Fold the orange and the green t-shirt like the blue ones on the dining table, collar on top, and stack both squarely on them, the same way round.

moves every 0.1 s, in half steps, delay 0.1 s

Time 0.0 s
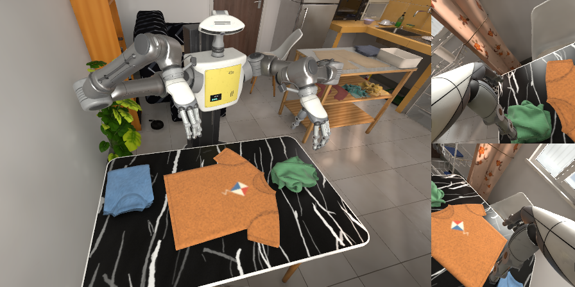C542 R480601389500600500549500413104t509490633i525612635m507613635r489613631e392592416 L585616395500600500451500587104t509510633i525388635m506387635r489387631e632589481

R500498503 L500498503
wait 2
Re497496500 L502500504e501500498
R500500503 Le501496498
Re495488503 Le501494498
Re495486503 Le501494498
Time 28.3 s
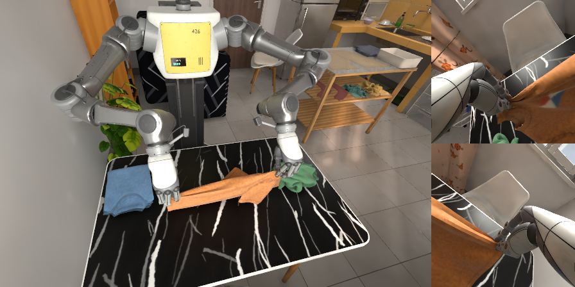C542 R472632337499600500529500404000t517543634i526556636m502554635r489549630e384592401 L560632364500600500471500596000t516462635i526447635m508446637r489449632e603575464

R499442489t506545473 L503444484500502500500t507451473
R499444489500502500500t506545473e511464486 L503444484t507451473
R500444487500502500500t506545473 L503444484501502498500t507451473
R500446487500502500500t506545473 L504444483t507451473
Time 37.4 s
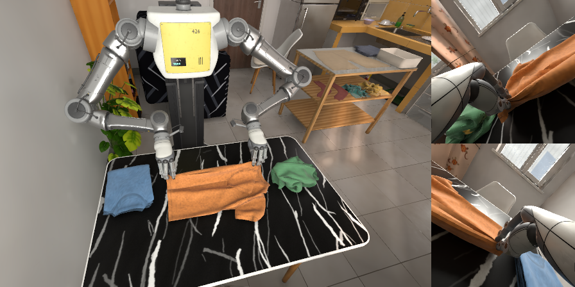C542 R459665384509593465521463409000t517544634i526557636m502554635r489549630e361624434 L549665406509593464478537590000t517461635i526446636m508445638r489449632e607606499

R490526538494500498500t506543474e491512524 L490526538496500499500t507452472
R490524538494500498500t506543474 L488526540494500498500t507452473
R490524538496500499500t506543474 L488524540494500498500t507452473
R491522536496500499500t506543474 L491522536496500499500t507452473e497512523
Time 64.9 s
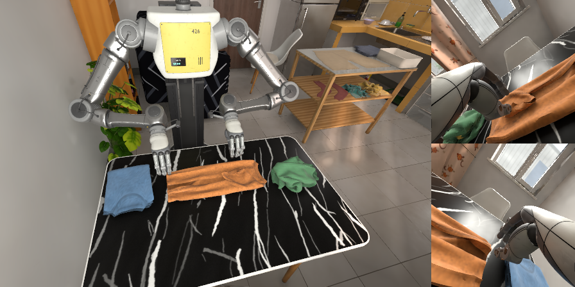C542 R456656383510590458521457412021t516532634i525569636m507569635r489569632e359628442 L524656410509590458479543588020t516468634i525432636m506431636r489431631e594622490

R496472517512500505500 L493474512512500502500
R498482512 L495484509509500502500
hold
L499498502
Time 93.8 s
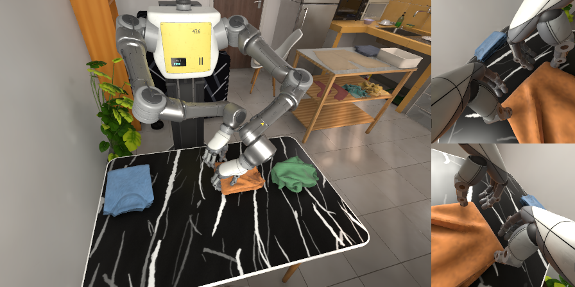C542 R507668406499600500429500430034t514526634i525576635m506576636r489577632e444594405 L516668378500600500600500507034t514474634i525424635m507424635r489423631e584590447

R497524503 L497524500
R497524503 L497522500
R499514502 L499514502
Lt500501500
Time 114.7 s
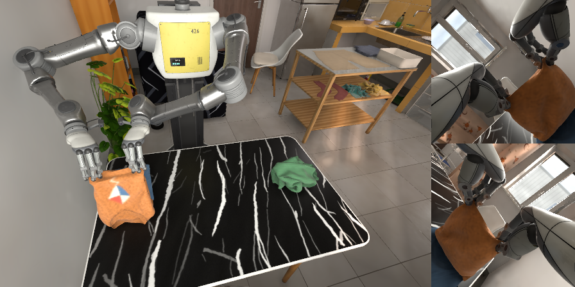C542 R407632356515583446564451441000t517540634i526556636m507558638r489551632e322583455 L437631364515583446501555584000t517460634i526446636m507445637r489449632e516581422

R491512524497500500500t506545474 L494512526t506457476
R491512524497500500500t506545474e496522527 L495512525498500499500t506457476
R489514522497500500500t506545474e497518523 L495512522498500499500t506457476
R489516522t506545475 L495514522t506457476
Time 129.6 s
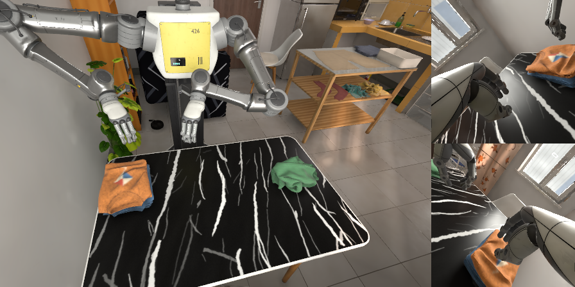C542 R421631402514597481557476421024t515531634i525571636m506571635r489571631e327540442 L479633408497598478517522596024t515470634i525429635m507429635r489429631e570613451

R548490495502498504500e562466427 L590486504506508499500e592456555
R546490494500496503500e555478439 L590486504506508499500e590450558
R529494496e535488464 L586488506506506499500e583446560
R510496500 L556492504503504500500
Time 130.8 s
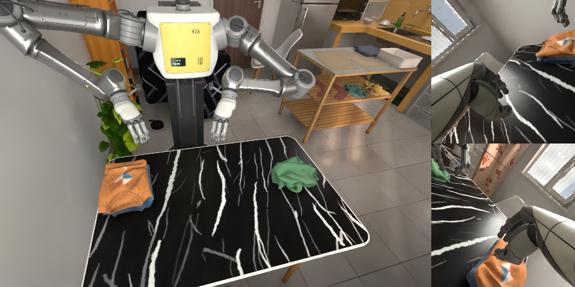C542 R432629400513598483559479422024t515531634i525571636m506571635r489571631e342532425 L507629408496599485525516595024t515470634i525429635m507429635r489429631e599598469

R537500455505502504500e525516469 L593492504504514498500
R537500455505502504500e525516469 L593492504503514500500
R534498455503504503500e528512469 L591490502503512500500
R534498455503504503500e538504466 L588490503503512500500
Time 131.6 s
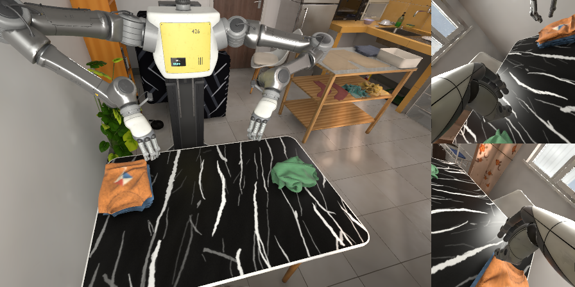C542 R447630380507599491557489419024t515531634i525571636m506571635r489571631e355534412 L545626408496599490545511589024t515470634i525429635m507429635r489429631e619566500

R544500474502500501500 L587498501503516497500
R556498492502496501500 L587504501503518497500
R569496507499492502500 L587514501504522498500
R576498518497490500500e566502466 L587518501504524498500
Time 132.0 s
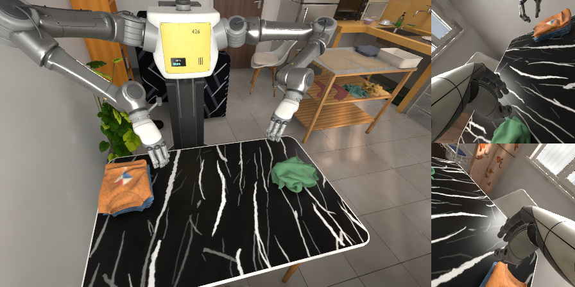C542 R457630374505600494558492419024t515531634i525571636m506571635r489571631e365534406 L564627408496600493555508583024t515470634i525429635m507429635r489429631e620553507

R578498522498488499500e569502469 L587518501503524497500
R578498522500488500500e570502472 L584518502503526497500
R578498522500490500500e570504475 L582518500504526495500
R576498521498490499500e572504479 L581518502504526495500
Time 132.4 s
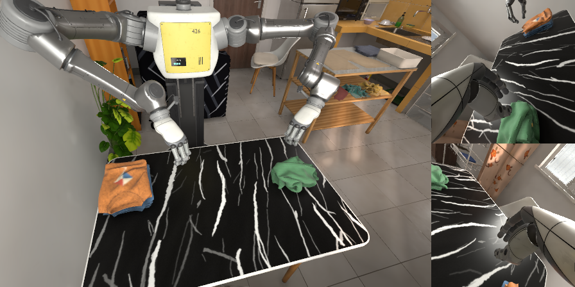C542 R474630378505600494564492424024t515531634i525571636m506571635r489571631e380534399 L584631408497600495569506572024t515470634i525429635m507429635r489429631e619550507

R576498521498490499500e572504481 L584518502503526497500
R576498521498490499500e570502485 L582520500503526497500
R576498521501490498500 L582520500504526495500
R576498521501488498500 L582520500504524495500
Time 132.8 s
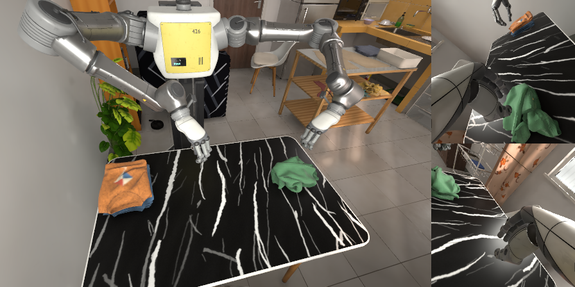C542 R491630382506600494570492429024t515531634i525571636m506571635r489571631e396534395 L603636408498600497582504557024t515470634i525429635m507429635r489429631e619555503

R576496521498488499500 L582518500504524495500
R560496518498492499500e559502497 L566516502504520495500
R528496510 L532508503
L506500502503504497500
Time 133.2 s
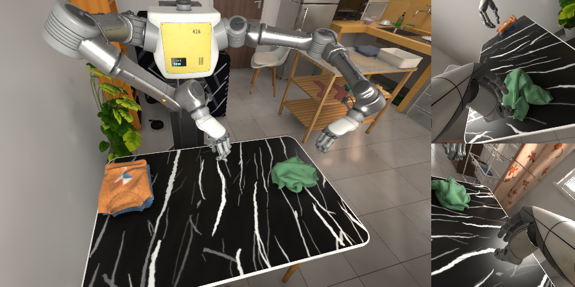C542 R506630386506600495575492434024t515531634i525571636m506571635r489571631e410535394 L619639408499600498590502544024t515470634i525429635m507429635r489429631e618563494

R495498503
hold
L494502501501494498500
L490510497500482500500
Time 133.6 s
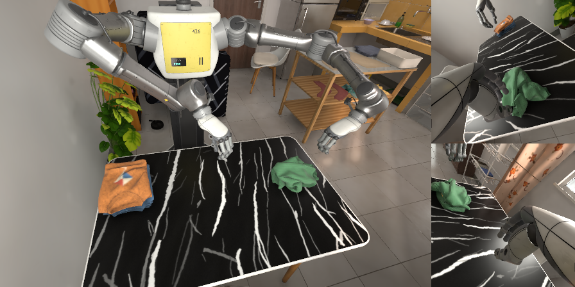C542 R508630386506600495575492434024t515531634i525571636m506571635r489571631e411535394 L621640408500600500591500541024t515470634i525429635m507429635r489429631e617563493

L485514493500472500500
L482514493500468500500
L481512495498468499500
L481514495498470499500e503490513
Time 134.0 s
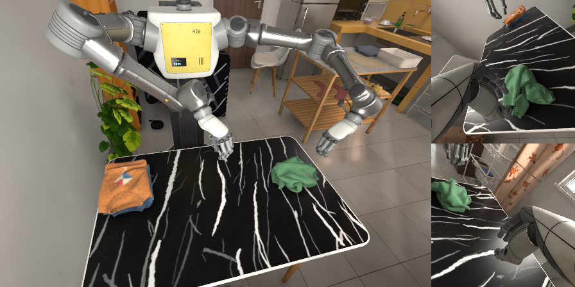C542 R509630386506600495575492434024t515531634i525571636m506571635r489571631e411535394 L619643406500600500583500556024t515470634i525429635m507429635r489429631e618563496

L482514493500470500500
L481514492500468500500
L482514493498468499500
L484514495498470499500
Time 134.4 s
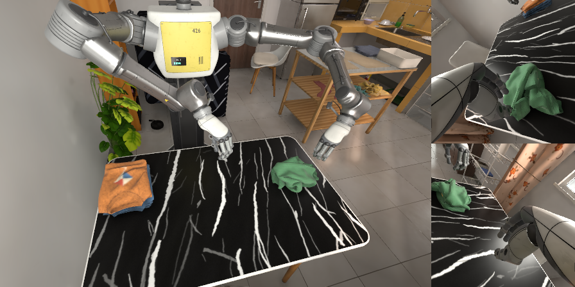C542 R508630386506600495575492434024t515531634i525571636m506571635r489571631e411535394 L615647404500600501567499574024t515470634i525429635m507429635r489429631e619561499

L482514493498470499500
L482514493498470499500
L482514493500470500500
L482514493500468500500
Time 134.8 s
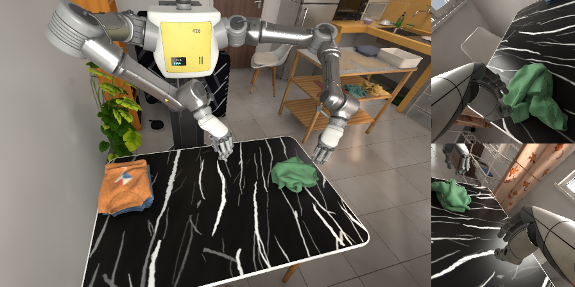C542 R508630386506600495575492434024t515531634i525571636m506571635r489571631e411535394 L612651403500600501548499588024t515470634i525429635m507429635r489429631e619559501

L482514493498468499500
L482514493498470499500
L482514493498472499500e499516494
L482518493498472499500
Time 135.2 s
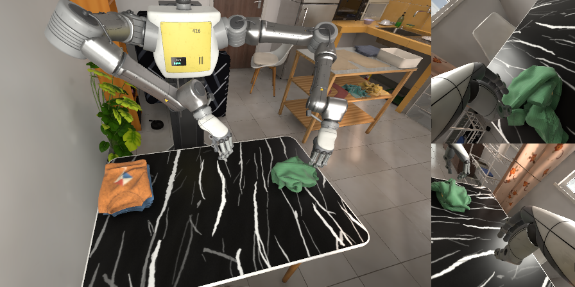C542 R508630386506600495575492434024t515531634i525571636m506571635r489571631e411535394 L609654401500600501527499596024t515470634i525429635m507429635r489429631e619559500

L485520496498478499500
L493526499
L497530500
L496530502
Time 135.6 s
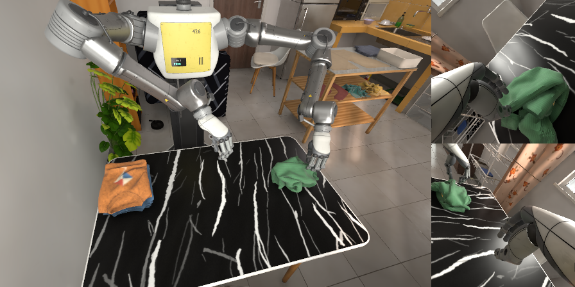C542 R509630386506600495575492434024t515531634i525571636m506571635r489571631e411535394 L607659399500600501512499599024t515470634i525429635m507429635r489429631e619565501

L496530502
L499530502
L497524503t500497500i500502500r500502500
L499510502t501491498i499505499m500502499r500505500
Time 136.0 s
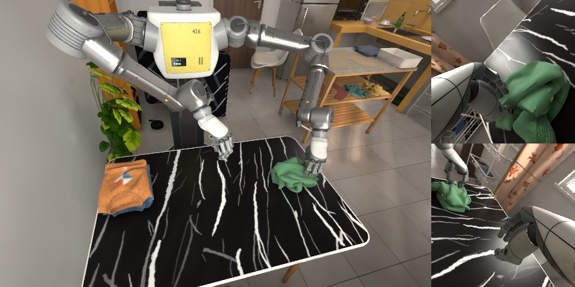C542 R508630386506600495575492434024t515531634i525571636m506571635r489571631e411535394 L606666399500600501512499599024t515470634i525429635m507429635r489429631e618570500

L499500502t501485496i499508498m500504499r500505500
Lt500490497r500504500
Lt499499500i500501500r500503500
Lt498504502
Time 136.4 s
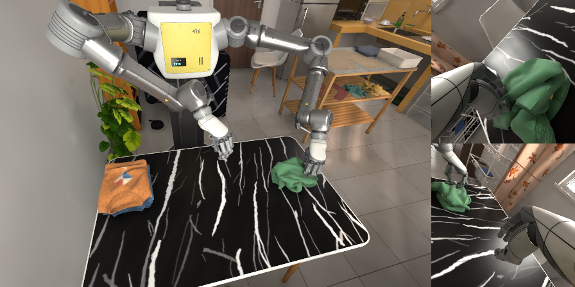C542 R508630386506600495575492434024t515531634i525571636m506571635r489571631e411535394 L607668399500600501512499599007t518458631i524436634m507433634r489434631e618572500

Lt498505502i500498501m500500501r500502500
L494498501t499504501
Lr500502500
hold
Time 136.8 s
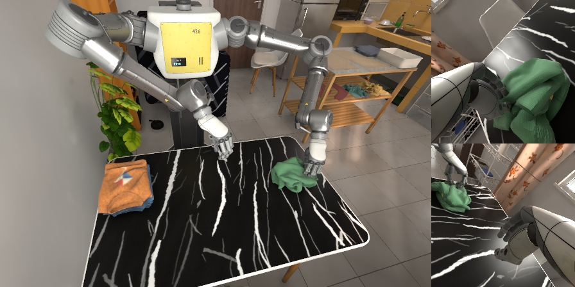C542 R509630386506600495575492434024t515531634i525571636m506571635r489571631e411535394 L606668399500600501512499599013t516463633i524435635m507433635r489437631e618572500

Lt499501500
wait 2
L497498503t500501500
L499502504
L499504504t500501501
L500504503499498502500
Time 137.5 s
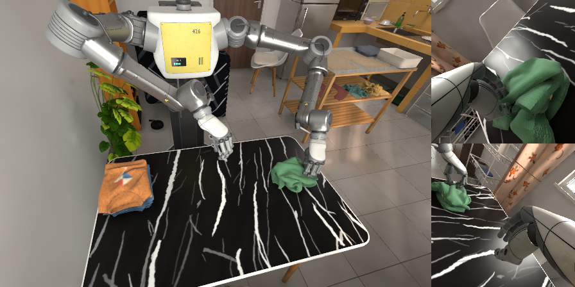C542 R508630386506600495575492434024t515531634i525571636m506571635r489571631e411535394 L606668400500600501512499599015t516465633i524434635m507433635r489438631e618572500

hold
hold
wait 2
Lt500497499i500501500m500501500
Lt501484495i499508498m500505499
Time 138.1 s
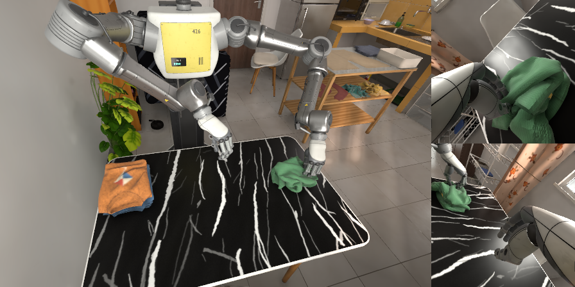C542 R508630386506600495575492434024t515531634i525571636m506571635r489571631e411535394 L607669400499600500511500599015t516466634i524434635m507433635r489438631e618573500

Lt503470487i498516494m500509496
Lt505462479i498522490m499512494r500501500
Lt504467481r500502500
Lt504469482m499510496
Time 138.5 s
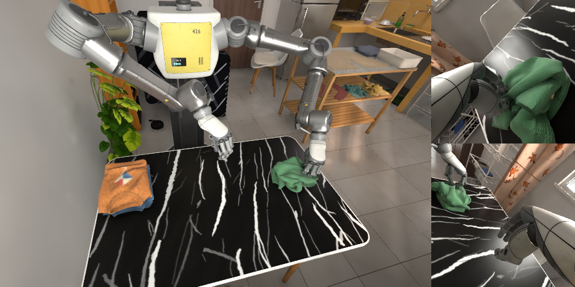C542 R509630386506600495575492434024t515531634i525571636m506571635r489571631e411535394 L607669400499600500511500599000t518452630i531441633m506438633r489439631e618573500

Lt503471484i490517493m500510497r500503500
Lt503471483m500511496r500503500
Lt503471483i489519492m500511496r500503500
Lt503470483i489520491m500513495r500503500
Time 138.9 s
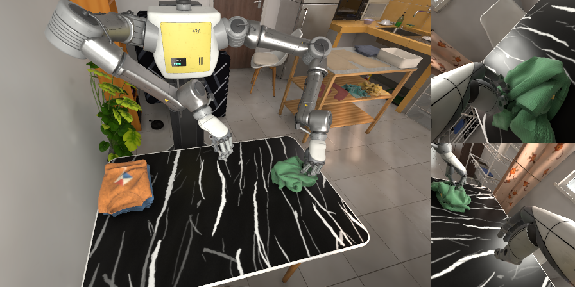C542 R509630386506600495575492434024t515531634i525571636m506571635r489571631e411535394 L607669400499600500511500599000t519449629i532441634m506440634r489442632e618573500

Lt503470482i489521490
Lt503471482i492526487m500513494r500502500
Lt503470482i495530486
Lt503470482
Lt503470482m499513494r500501500
Lt504470482i494531486
Lt504470481
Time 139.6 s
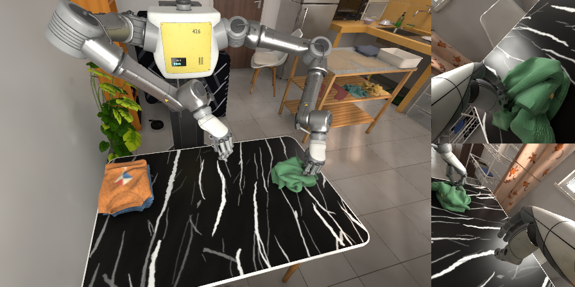C542 R509630386506600495575492434024t515531634i525571636m506571635r489571631e411535394 L607669400499600500511500599000t519448630i526435637m506441635r489446632e618573500

Lt504469480i494531485m499514493r500501500
Lt504469480
Lt504469480
Lt504469480
Lt504469480
L497488503t504469481
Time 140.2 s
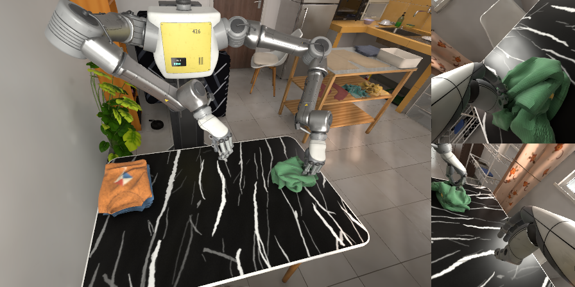C542 R509630386506600495575492434024t515531634i525571636m506571635r489571631e411535394 L607669400499600500511500599000t519448630i526436637m505442635r489447632e618573500

L497474503500502497500t504469481
L497464500t504469480
L497462500t504469480
L494464501t504469480
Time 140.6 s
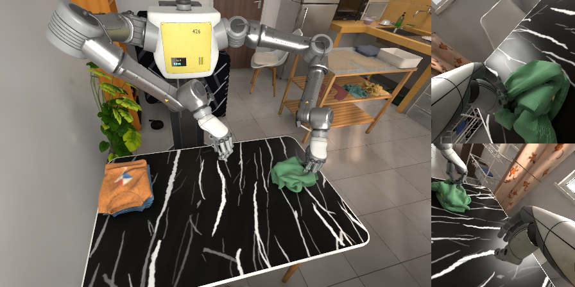C542 R509630386506600495575492434024t515531634i525571636m506571635r489571631e411535394 L607665400501600500512500599000t519448630i526436637m505442635r489447632e619570501

L490464500t504469480
L487464500t504469480
L486464499t504469480
L487464497t504469480
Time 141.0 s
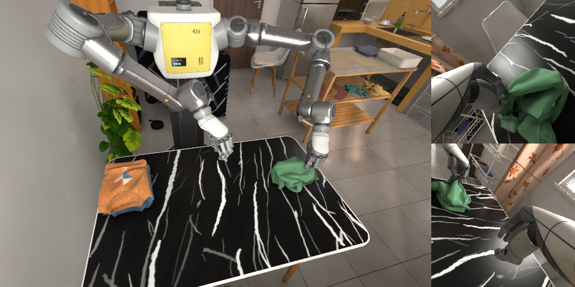C542 R509630386506600495575492434024t515531634i525571636m506571635r489571631e411535394 L605657399501600500512500599000t519448630i526436637m505442635r489447632e619565502

L488466498t504469481
L488466498t504469481
L486464499t504469480
L487464500t504469480
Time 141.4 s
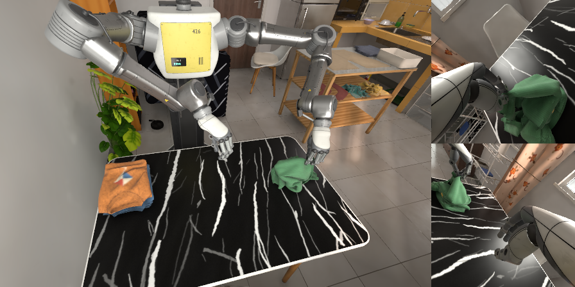C542 R509630386506600495575492434024t515531634i525571636m506571635r489571631e411535394 L603650398501600500512500599000t519448630i526436637m505442635r489447632e619561502

L487464497t504469480
L487466497t504469480
L487466500t504469480e498482493
L490474500t504469480e498484490
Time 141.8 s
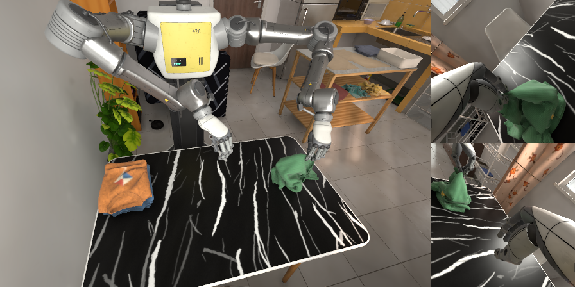C542 R508630386506600495575492434024t515531634i525571636m506571635r489571631e411535394 L601643398501600500512500599000t519448630i526436637m505442635r489447632e619558503

Lt504469480
Lt504469480
Lt504469480
Lt504469480
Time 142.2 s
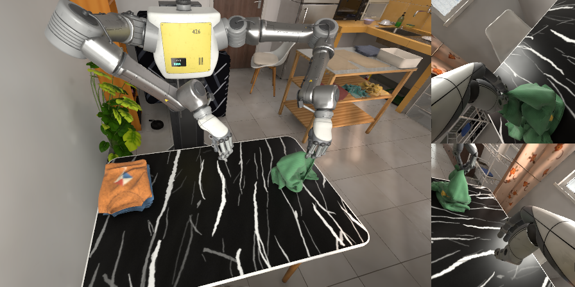C542 R509630386506600495575492434024t515531634i525571636m506571635r489571631e411535394 L600640398501600500512500599000t519448630i526436637m505442635r489447632e619555503

Lt504469480
Lt504469480
R494496501498496499500t499496500i500504500m500503500r500504500 L494482501497502500500t504469480
R486494501497492495500t499493500i500507500m500507500r500507500 L491458498493504502500t504469480
R480492502495492491500t498490500i500510500m500510500r500510500 L487440497490506502500t504469480
R480492502495492491500t498490500i500510500m500511500r500510500 L484436497492506501500t504469480
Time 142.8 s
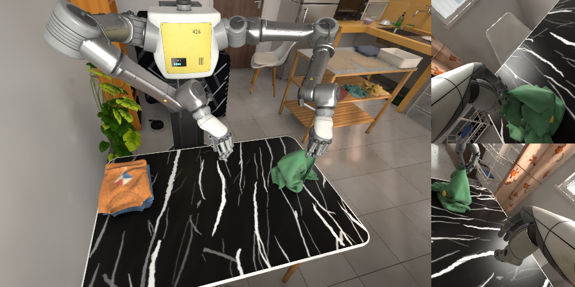C542 R508630386508599494577490437031t515527634i525575636m506574635r488575631e408536394 L599637397500600498514502599000t519448630i526436637m505442635r489447632e619553504

R483494502496490492500t498490500i500510500m500510500r500511500 L486436499492506501500t504469481
R484494500496490492500t498489500i500510500m500510500r500511500 L490438497490504502500t504469481
R483492502494490492500t499491500i500509500m500509500r500509500 L487438497490506502500t504469480
R482492503494490492500 L487438497490506502500t504469480
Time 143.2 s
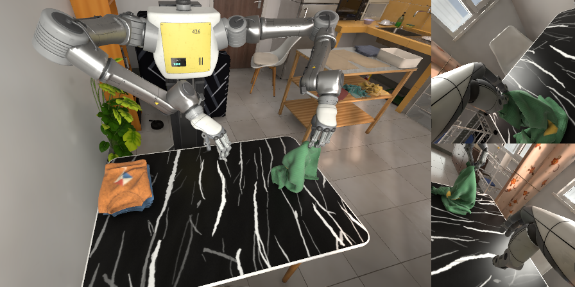C542 R504628386515598491580483443058t513514634i525588636m507588635r488589632e399540394 L597623396498600491518509598000t519447630i526436637m505442635r489447632e619548508

R480494502495490491500 L485436496490506502500t504469480
R482494500495490491500 L487438497490506502500t504469481
R483492502495490491500 L485436496490506502500t504469481
R482494500496490492500 L486438499492506504500t504469481
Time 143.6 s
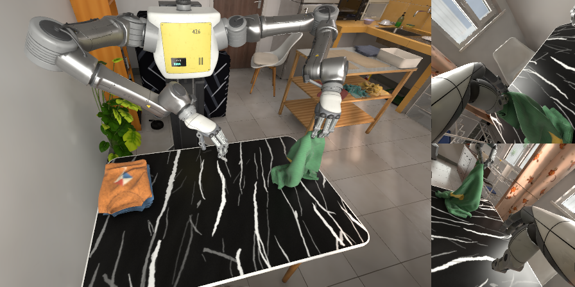C542 R501627386522597487583475450069t512509634i525593636m507594635r488594632e391545394 L594610394496599483522517596000t519447630i526435637m505442635r489447632e619543511

R483494502496490492500e467518506 L487438497492506504500t504469480
R483492502495490491500e465522508 L487438497490506502500t504469480
R483492502495492491500e462526508 L485438496490506502500t504469480
R486490504496492489500e467528509 L481438498489506504500t504469481
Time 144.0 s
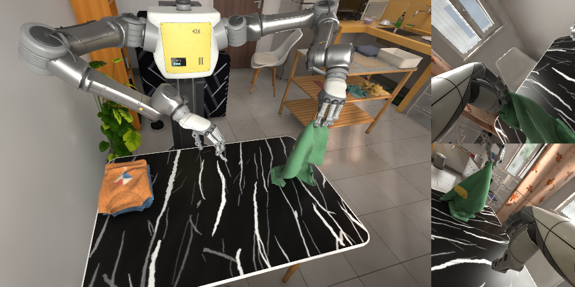C542 R498625386529595486585468457069t512509634i525593636m507594635r488594632e383549396 L592597393493597477526524594000t519447630i526435637m505442635r489447632e618539514

R491490505496492489500e470532509 L480438496488508505500t504469481
R493490505496492489500 L480442496488510505500t504469481
R493488505497494487500 L480440496486510507500t504469481
R491488505497494487500 L480442496486508507500t504469481i493532485
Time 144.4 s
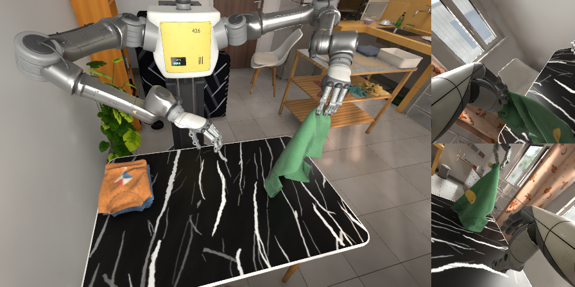C542 R497624387535592484584461463069t512509634i525593636m507594635r488594632e376555398 L589585392489595470529532590000t519447630i526435637m505442635r489447632e617535516

R492488506497492487500 L480440496488508505500t504470481
R493488505496492489500 L477440497488510505500t504469480
R493488505496494489500 L477440497486510507500t504469480
R493488505497494487500 L480442496486510507500t504469480
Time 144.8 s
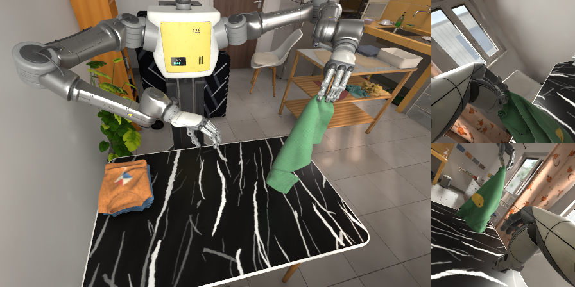C542 R496621388545588484582452469069t512509634i525593636m507594635r488594632e369562401 L584571390482590461534543584000t519447630i528436637m505442635r489447632e617533517

R493488505497492487500 L480442496488510505500t504469480
R492488504497492487500 L478440495488508505500t504469480
R492488506497494487500 L478440495488508508500t504469480
R492490506496494489500 L478442495486510507500t504469480
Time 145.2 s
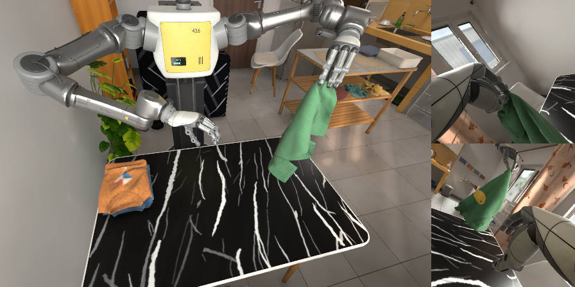C542 R495618388553583485579445475069t512509634i525593636m507594635r488594632e364571405 L580558389475585454538552577000t519447630i528436637m505442635r489447632e617532517

R493490505496492489500 L480442496488510505500t504469480
R495488503496492486500 L480440496488510505500t504470480
R495488506496494486500 L480440496486510507500t504470480r500501500e498498483
R493488505497494487500 L480442496486510507500t504470480
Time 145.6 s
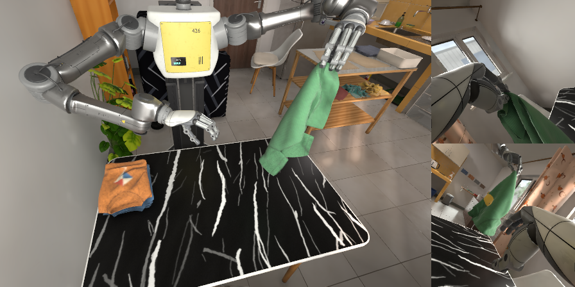C542 R495616389561578485576438481069t512509634i525593636m507594635r488594632e359582410 L575546387468579449540561569000t519447630i528436637m505442635r489447632e617532515

R493488505497492487500 L478440495486508507500t504470481
R493490505496492489500 L478442495486508507500t504470481
R495492506498496490500 L484454497491508505500t504470481
L492476501t504470481
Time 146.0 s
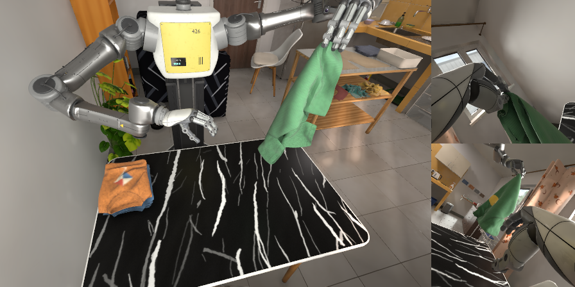C542 R494613390568572487571431486069t512509634i525593636m507594635r488594632e357593415 L571533386460572443541569559000t519446630i528436637m505443635r489448632e616532512

R499498502 Lt504470481
R499498502 Lt504470481
Lt504470481
Lt504470481
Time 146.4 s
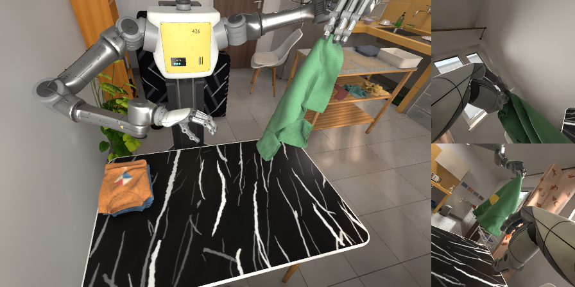C542 R493613390569571487570429487069t512509634i525593636m507594635r488594632e357596417 L570530385459571443542570558000t519446630i528436637m505443635r489448632e616532511

Lt504470481
R496498502 Lt504470481
Lt504470481
Lt504470481
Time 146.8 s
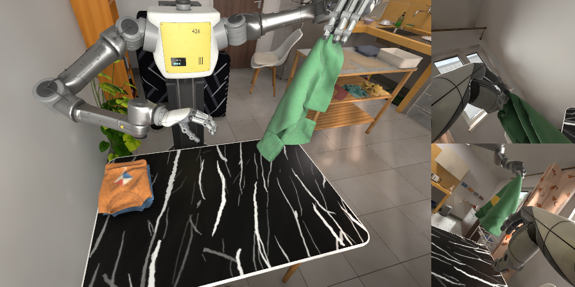C542 R493613390569571487569429487069t512509634i525593636m507594635r488594632e357596417 L570530385459571443542570558000t519446630i528436637m505443635r489448632e616532511

Lt504470481
Lt504470481
Lt504470481
Lt504470481
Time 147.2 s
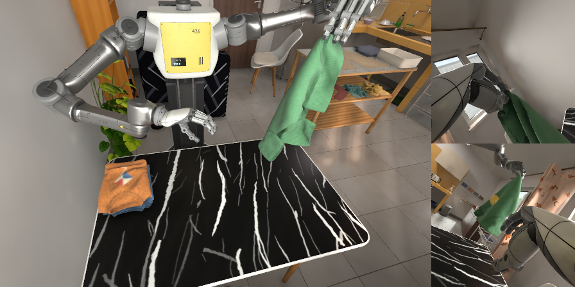C542 R493613390569571487569429487069t512509634i525593636m507594635r488594632e357596417 L570530385459571443541570558000t519446630i528436637m505443635r489448632e616532511

Lt504470481
Lt504470481
Lt504470481
Lt504470481
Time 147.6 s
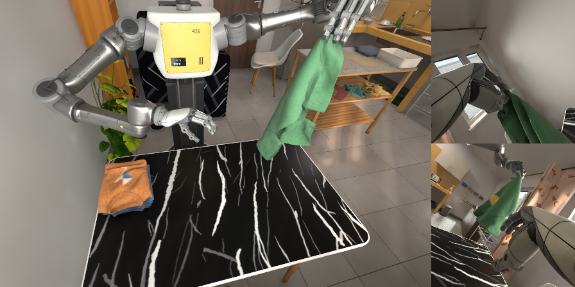C542 R493613390569571487569429487069t512509634i525593636m507594635r488594632e357596417 L570530385459571443541570558000t519446630i528436637m505443635r489448632e616532511

Lt504470481
Lt504470481
Lt504470481
Lt504470481
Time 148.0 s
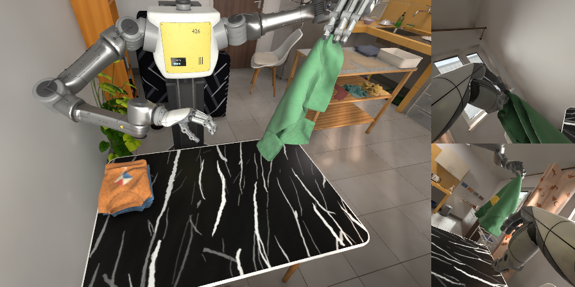C542 R493613390569571487569429487069t512509634i525593636m507594635r488594632e357596417 L570530385459571443541570558000t519446630i528435637m505443635r489448632e616532511

Lt504470481
Lt504470481
Lt504470481
Lt504470481
